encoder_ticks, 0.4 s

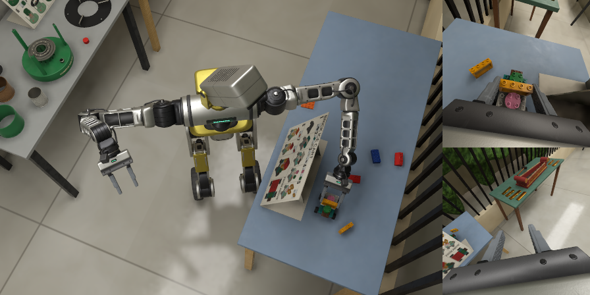R joints 134 95 -82 120 -75 81 12, 374 -355 490, 77 28 -57, 34 -94 0, 50. L joints 89 98 -122 105 -48 19 -63, 402 425 95, 65 -36 -67, -49 -87 0, 63. Torso joints 389. Base. Camera 924 -24 1914, -42 1 -91, 11 99 -4
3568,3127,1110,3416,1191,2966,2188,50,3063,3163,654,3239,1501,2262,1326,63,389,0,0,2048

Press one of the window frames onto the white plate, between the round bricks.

3567,3125,1110,3416,1190,2965,2189,50,3072,3153,625,3228,1542,2250,1284,53,388,0,0,2048
